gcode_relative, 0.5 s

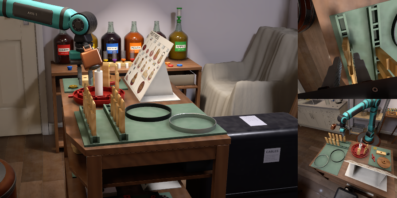R 556 -425 160, 0 0 -100, 99 -13 0, 26. Camera 155 -1996 594, 37 88 -30, 92 -39 1

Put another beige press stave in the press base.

G91 G1 X0.6 Y0.8 Z-21.6 A0.0 B0.0 C0.0 S3.5
